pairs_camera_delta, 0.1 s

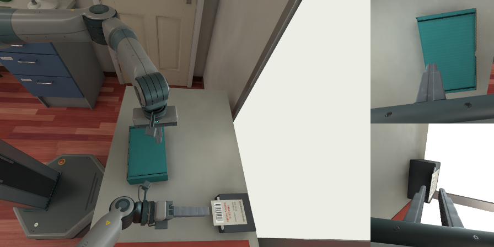R 60 297 563, 96 12 25, 28 -54 -79, 28. L -101 58 631, -7 55 83, -99 8 -14, 0. Base. Camera 713, 8 -55 -83

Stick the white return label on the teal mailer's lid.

R: position x=+21 y=+3 z=+6 | L: position x=+0 y=+0 z=+0 rotation rx=+0.0 ry=+0.1 rz=+0.0 | base forward=+0 left=+0 turn_left=+0.0
